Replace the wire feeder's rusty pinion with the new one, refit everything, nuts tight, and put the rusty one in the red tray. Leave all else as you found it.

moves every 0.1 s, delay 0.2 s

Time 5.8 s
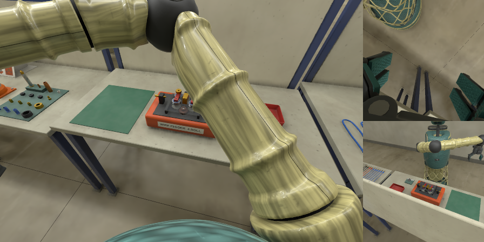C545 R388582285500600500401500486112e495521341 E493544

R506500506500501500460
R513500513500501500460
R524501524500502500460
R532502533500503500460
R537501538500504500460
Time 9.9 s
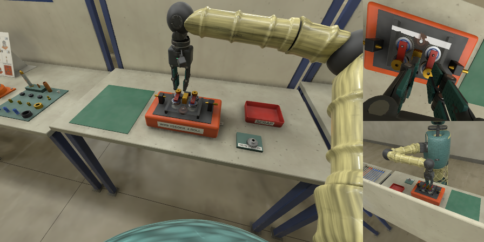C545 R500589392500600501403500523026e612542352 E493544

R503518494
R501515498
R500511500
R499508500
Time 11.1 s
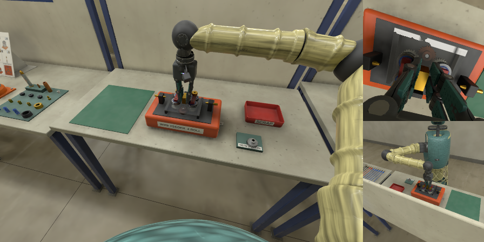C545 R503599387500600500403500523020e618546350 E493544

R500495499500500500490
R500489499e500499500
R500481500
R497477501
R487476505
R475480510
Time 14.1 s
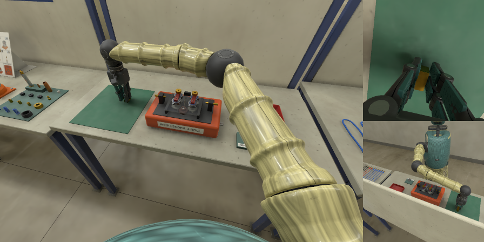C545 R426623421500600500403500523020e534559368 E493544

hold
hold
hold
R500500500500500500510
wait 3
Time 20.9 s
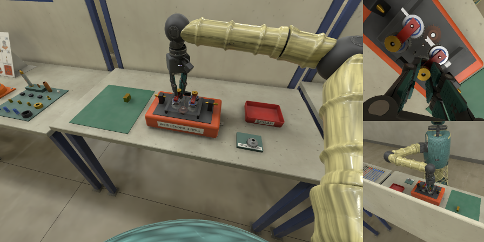C545 R497596398500600500408500461021e609547355 E493544

hold
R500500500500498500500
hold
hold
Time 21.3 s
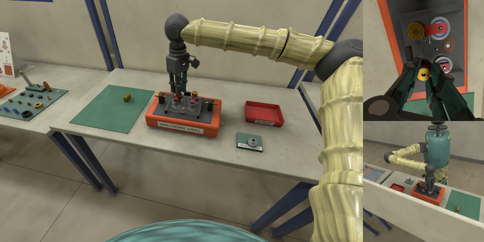C545 R497596398500600500437500422021e609548356 E493544

R500500500500522500511e500499500
R500500500500544500500
R500500499500553500500
R499499499500553500500
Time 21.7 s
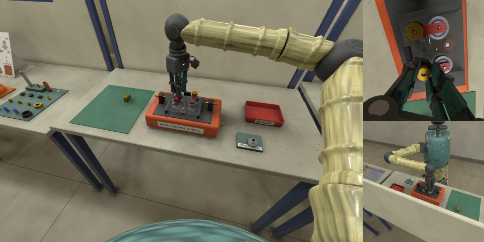C545 R497597398500600500428500430026e609549356 E493544

R499499500500553500500e499492498
R500500500500553500500
R500500500500553500500
R499499499501553500500
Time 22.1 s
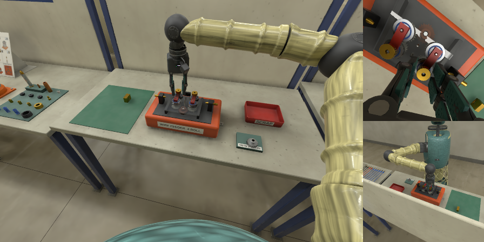C545 R497597398500600500400500502032e609544355 E493544

R499500499500553500500e499491498
R500500500500553500500
R501500501500553500500
R500499500501553500500
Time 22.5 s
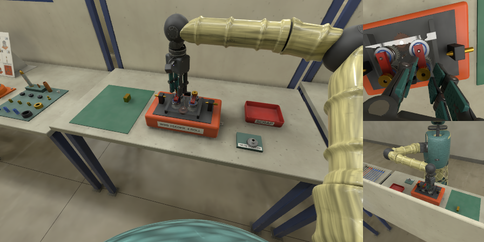C545 R497597398500600500431500573032e609540354 E493544

R499499499501552500500e498490497
R499499499500552501500
R500500500500553501500
R500499500500553500500
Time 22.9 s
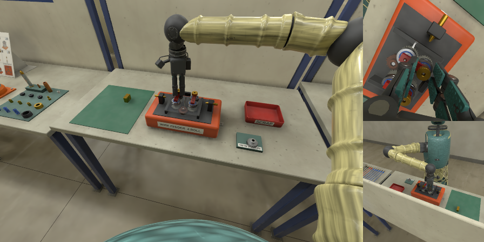C545 R497597398501600500504499600032e608535352 E493544

R499499499500553500500
R500500500500553500500e497488496
R500500500500553500500
R500500500500553500500
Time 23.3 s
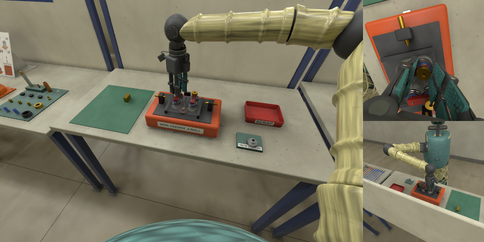C545 R497597398500600500574500567032e607529350 E493544

R499499500501553500500
R499499499501552500500e496486495
R500499499500552500500
R500500500500553500500
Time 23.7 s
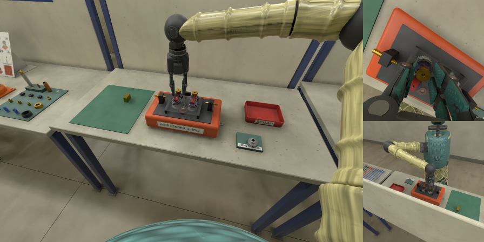C545 R497597398500600500600500495032e605522348 E493544

R500499500500553500500
R499499500500553500500
R500499500500552500483e493483493
R500499500501538500500
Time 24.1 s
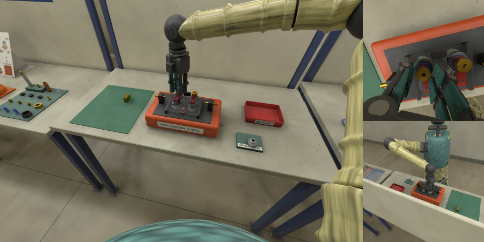C545 R497597398500600500566500425032e602515345 E493544

R500500499500517500500
R500499500500489500500
R500499500500463500500
R500499500500450500500
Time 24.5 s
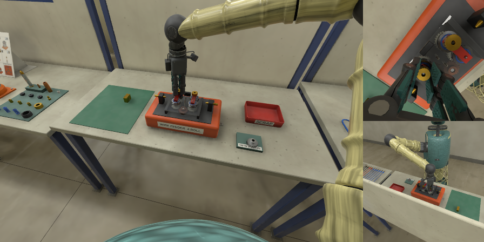C545 R497597398500600500518500402022e600510343 E493544

R500499500500447500490e509521508
R500499500500447500500
R500499500500447500500
R500499500500447500500
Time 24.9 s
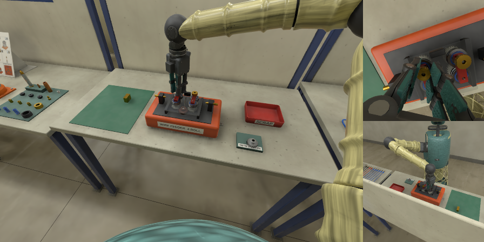C545 R497597398500600500574500433021e603516346 E493544

R500499500500447500500
R500499500500447499500e505518507
R500499500500447499500
R500499500500447500500
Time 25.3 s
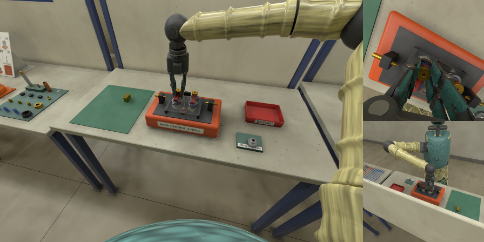C545 R497597398500600500600500506021e605523348 E493544

R500499500500447500500
R500499500500447500500
R500499500500447500500e502516505
R500499500500447500500
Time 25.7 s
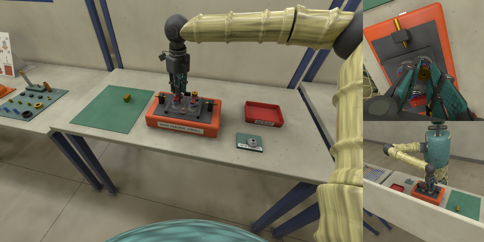C545 R497597398500600500566500575021e607530350 E493544

R500499500500447500500
R500500500500447499500
R500500500500447499500
R500500500500447500500e501513504
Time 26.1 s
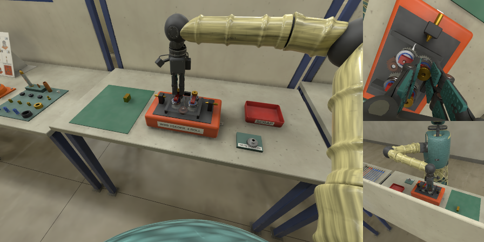C545 R497597398500600500492500600021e608536352 E493544

R500500500500447500500
R500499500500447499500
R500500500500447499500e499512504
R500500500500447499500
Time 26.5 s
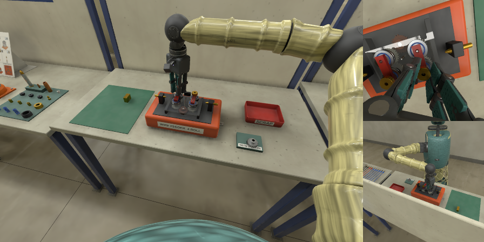C545 R497597398500600500423499564021e609541354 E493544

R500500500500447499500
R500500500500448499500
R500500500500449499500e499510503
R500500500500449499500
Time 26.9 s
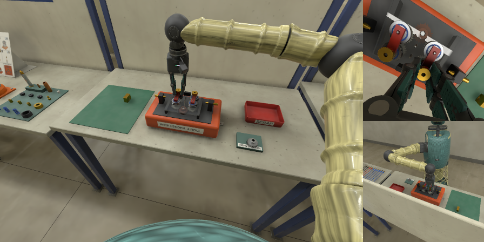C545 R497597398500600500400500491021e609545355 E493544

R500500500500456499500
R500500500500475499500
R500500500500492500500
hold
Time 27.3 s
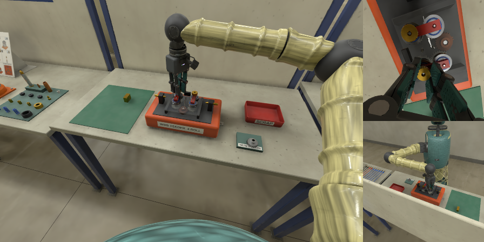C545 R497596398500600500432500427021e609549356 E493544

hold
R500500500500500500500
hold
hold
hold
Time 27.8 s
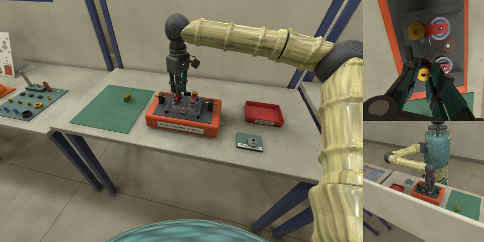C545 R497596398500600500438500422021e609549356 E493544

R500500500500522500511
R500500500500543500500
R499500499500551500500
R499499499500552500500e498493499
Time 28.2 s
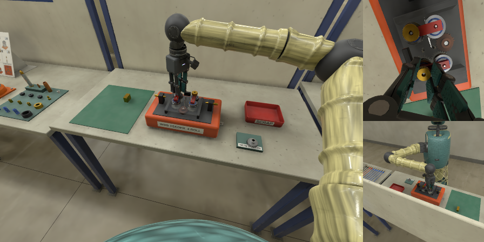C545 R497597398500600500423500437031e609548356 E493544

R499499499500553500500
R500500500500553500500
R500500500500553500500
R499499500500553500500
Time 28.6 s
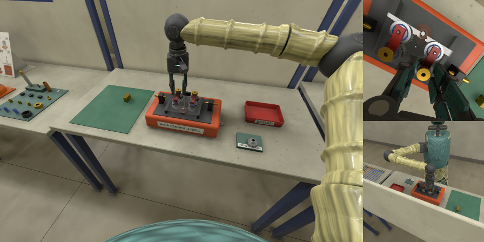C545 R496596398500600500400500510032e609545355 E493544

R499499500500553500500e499492498
R500499499500553500500
R501501499500553500500
R500499500501553500500
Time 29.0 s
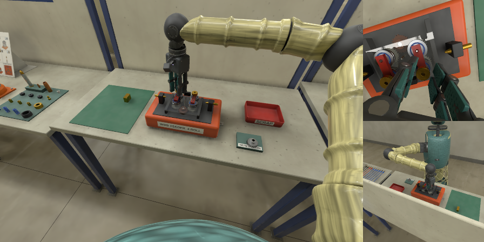C545 R496596398500600500437500578032e608540354 E493544

R499499500501553500500
R499499500500553501500
R500500500500552501500e500490496
R500500500500552500500
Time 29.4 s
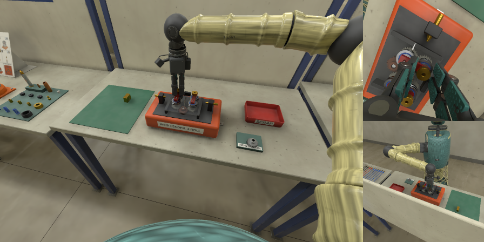C545 R496596398500600500512500599032e608534352 E493544

R499499499500553500500
R499499499500553500500
R500499500501553500500e497487495
R500500500500553500500
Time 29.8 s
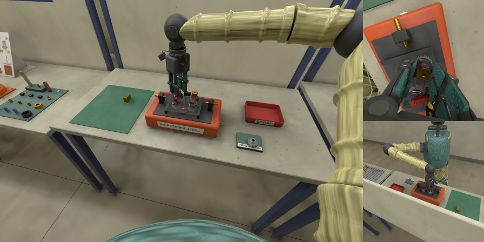C545 R496596398500600500584500553032e606527349 E493544

R500500500500553500500
R500499500500553500500
R500499499500553500500e496484494
R500499500501552500500
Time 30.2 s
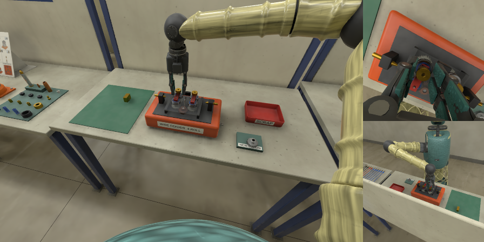C545 R497596398500600500599500487032e605522348 E493544

R500500500501552500500
R499499500500553500500
R499499499500553500483e492483493
R500499500500540500500
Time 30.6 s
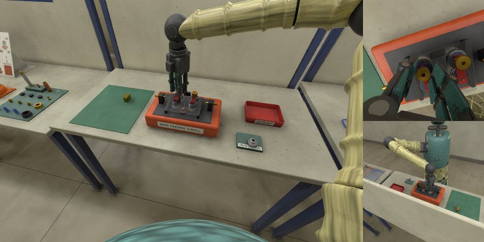C545 R497597398500600500560500420032e602514345 E493544

R500500500500519500500
R500500500500492500500
R500499500500466500500
R500499500500451500500
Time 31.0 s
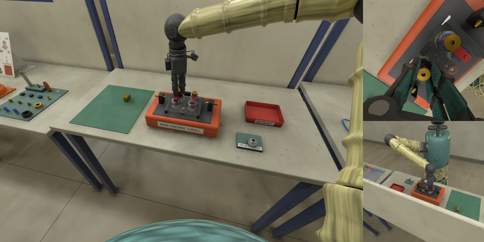C545 R497597398500600500520500402022e599509343 E493544

R500499500500447500490
R500500500500446500500e509521508
R500500500500447500500
R500500500500447500500
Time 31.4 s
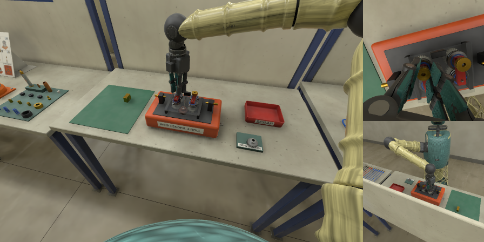C545 R497596398500600500579500439022e602515345 E493544

R500500500500447500500
R500500500500447500500e506518506
R500500500500447500500
R500500500499447500500
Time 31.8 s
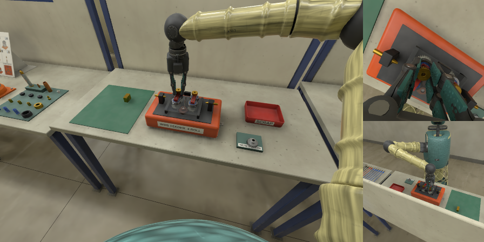C545 R497596398500600500599500514021e605522348 E493544

R500500500499447500500
R500500500500447500500e502516506
R500500500500447500500
R500500500500447500500
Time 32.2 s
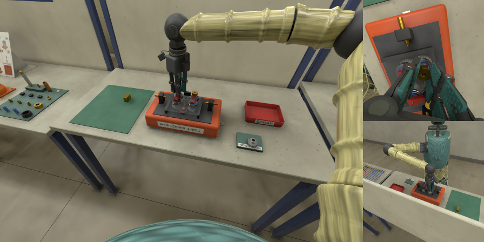C545 R497596398500600500560500580021e607529350 E493544

R500500500500447500500
R500500500500447500500e502514504
R500500500500447500500
R500500500500447500500
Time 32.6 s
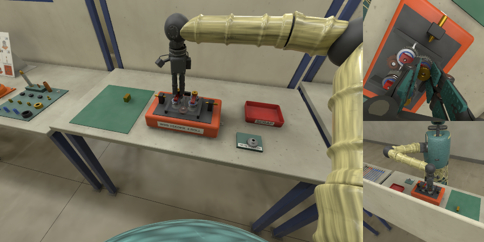C545 R497596398500600500484500599021e608535352 E493544

R500500500500447500500
R500500500500447500500e501513504
R500500500500447499500
R500500500500446499500
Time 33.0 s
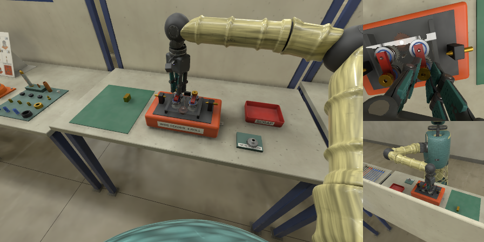C545 R497596398500600500413500550021e609542354 E493544

R500500500500447500500
R500500500500449500500e500512503
R500500500500449500500
R500500500500449500500
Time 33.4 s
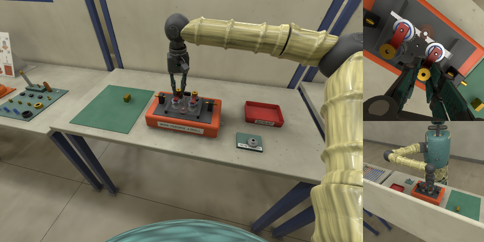C545 R497596398500600500401500483021e609545355 E493544

R500500500500454499500
R500500500500472499500
hold
hold
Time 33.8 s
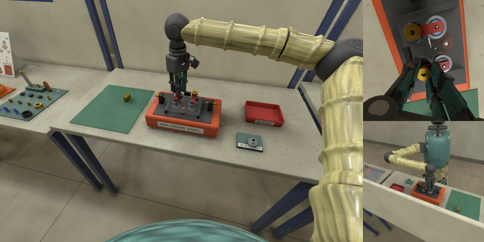C545 R497596398500600500435500424021e609548356 E493544

R500500500500504500511
R500500500500522500500e500499500
R500500500500542500500
R499500499500552500500
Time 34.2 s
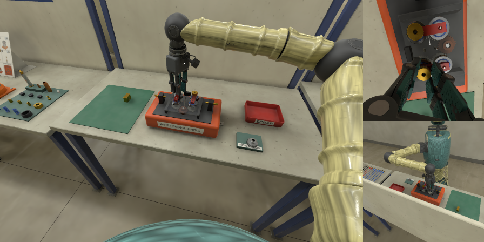C545 R497596398500600500433500426029e609548356 E493544

R499499499501553500500e499491498
R499499499500553500500
R500500500500553500500
R500499500500553500500
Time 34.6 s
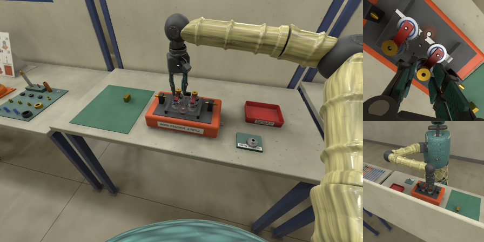C545 R497596398500600500400500492032e609546355 E493544

R499499499500553500500e498491498
R500500500500553500500
R500500500500553500500
R500499500500553500500
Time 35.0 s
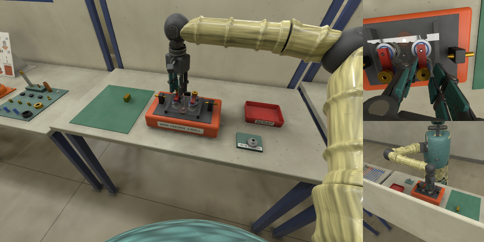C545 R496596398500600500425500566032e609541354 E493544

R499499500501552500500
R500500500500552500500e500491497
R500500499500553501500
R500500500500553501500
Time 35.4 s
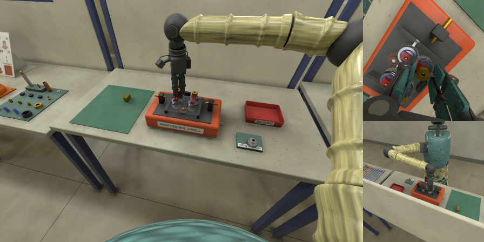C545 R496596398501600500493500600032e608535352 E493544

R500499500500553500500
R499499500500553500500e497487496
R499499499500553500500
R500499500501553500500
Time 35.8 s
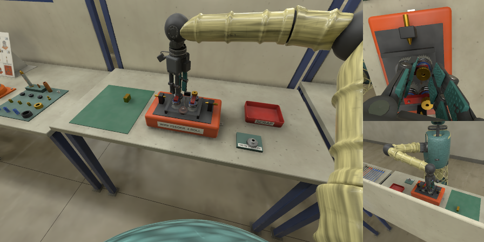C545 R497596398500600500567500574032e607530351 E493544

R500499500500553500500
R500499499500552500500e496487495
R500500500500552500500
R500500500500553500500
